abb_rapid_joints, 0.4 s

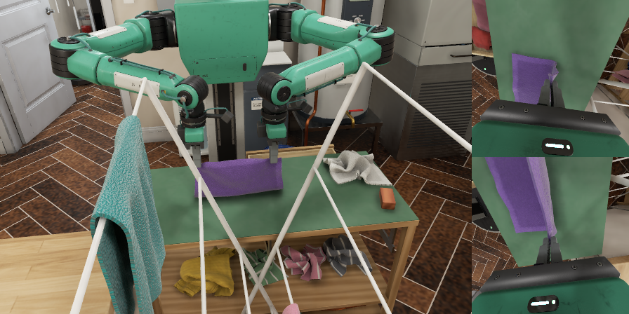R joints 94 31 -101 98 91 -82 -23, 594 -119 965, 0 -2 -100, 100 -2 0, 4. L joints 91 29 -97 95 -90 84 155, 601 96 962, -1 0 -100, 100 -2 -1, 4. Torso joints 652. Base. Camera 1498 -81 1531, -85 7 -53, 10 99 -4
T_ROB_R: MoveAbsJ [94.1,31.3,-100.9,97.9,91.5,-81.6,-22.7], vmax, fine, tool0;
T_ROB_R: g_MoveTo 3.7;
T_ROB_L: MoveAbsJ [90.7,28.6,-96.8,94.9,-89.7,83.7,154.9], vmax, fine, tool0;
T_ROB_L: g_MoveTo 3.9;
Set_torso [652.4];
Set_base [0.0,0.0,0.0];

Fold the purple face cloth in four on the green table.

T_ROB_R: MoveAbsJ [91.9,29.0,-100.9,90.7,90.6,-80.6,-27.2], vmax, fine, tool0;
T_ROB_R: g_MoveTo 0.0;
T_ROB_L: MoveAbsJ [88.9,26.1,-97.2,87.4,-90.4,82.5,150.2], vmax, fine, tool0;
T_ROB_L: g_MoveTo 0.0;
